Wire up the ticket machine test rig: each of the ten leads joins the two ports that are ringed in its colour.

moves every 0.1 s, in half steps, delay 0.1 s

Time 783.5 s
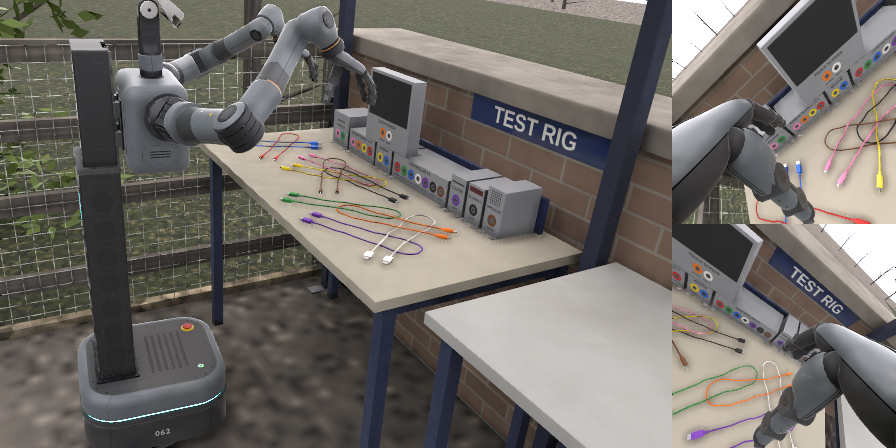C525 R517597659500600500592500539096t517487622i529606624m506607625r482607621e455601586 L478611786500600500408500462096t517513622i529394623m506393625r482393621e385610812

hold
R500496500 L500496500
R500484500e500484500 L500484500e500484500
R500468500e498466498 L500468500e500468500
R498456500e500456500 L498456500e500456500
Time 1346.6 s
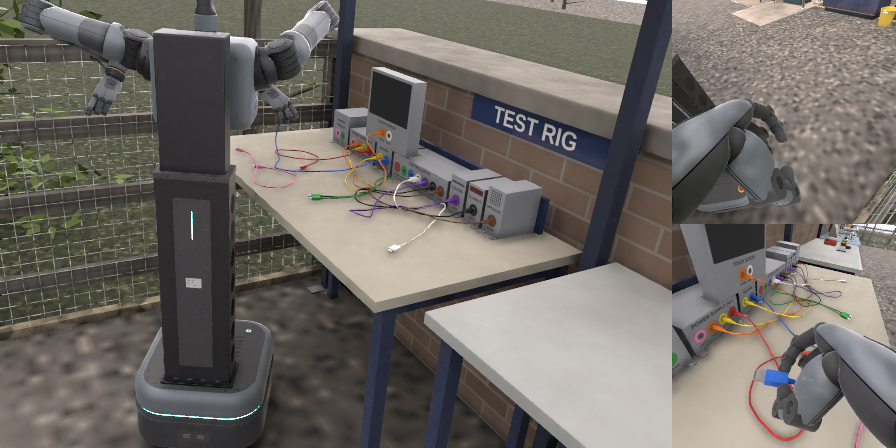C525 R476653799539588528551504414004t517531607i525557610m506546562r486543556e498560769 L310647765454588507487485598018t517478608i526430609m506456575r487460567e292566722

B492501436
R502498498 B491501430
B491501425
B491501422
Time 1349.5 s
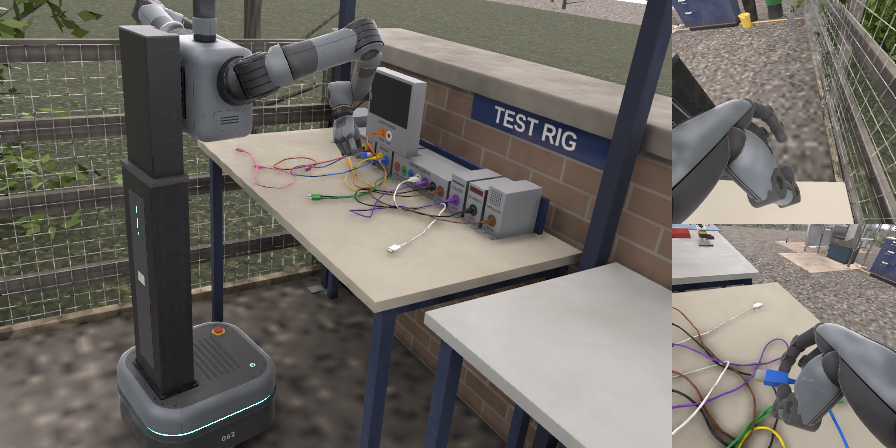C525 R531653704547588491473504404004t517531607i525557610m506546562r486543556e524559667 L394647804474588539564485575018t517478608i526430609m506456575r487460567e350566788

R497512512498468500500
R510522519498460502500
R533536526498460502500
R557546532498464500500t502512495i499488492m500499501r500500501
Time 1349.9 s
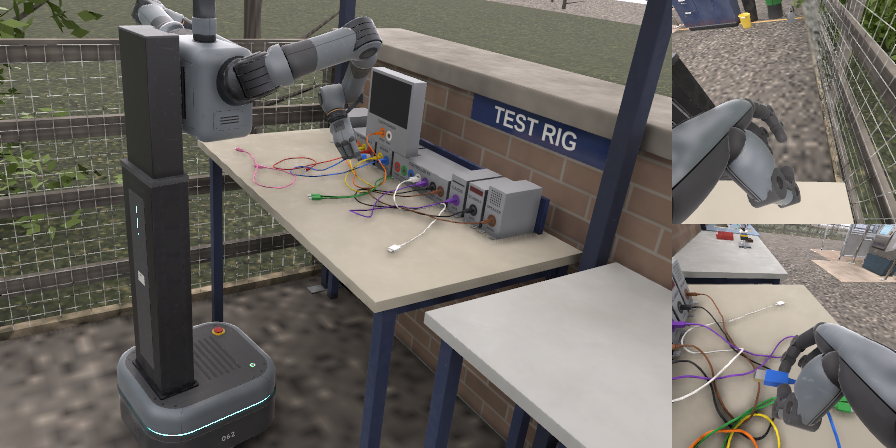C525 R533657709547588502500502400004t517531607i525557610m506546562r486543556e523561671 L394647804475588539564485575018t517478608i526430609m506456575r487460567e350566788

R569548536500472500500
R573546536500480500500t503514494i499486491
R572544538500488500500t503516493i499484489
R570540538502492500500t504518491i499482487
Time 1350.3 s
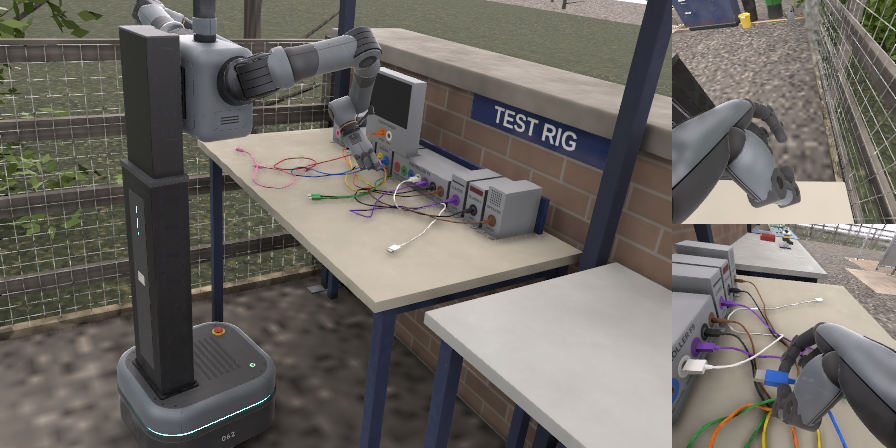C525 R549668717546588509516501401004t517531607i525557610m506545563r486543556e524568676 L394647804474588539564485575018t517478608i526430609m506456575r487460567e350566788

R563534533t504520490i499481486
R553530528t504522488i498479484
R540522520
R527514515t504523488i498478484
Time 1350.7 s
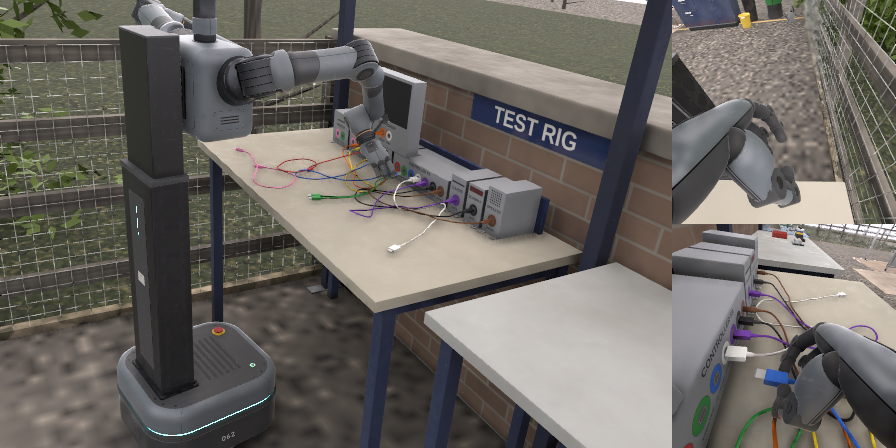C525 R561675723546588510518502402004t517531607i525557610m506545563r486543556e523577680 L394647804474588539564485575018t517478608i526430609m506456575r487460567e350566788

R513506507t504522489i499479485
Rt503518492i499483489m500501499r500501499
Rt502514495i499486492
Rt502512495i499488493
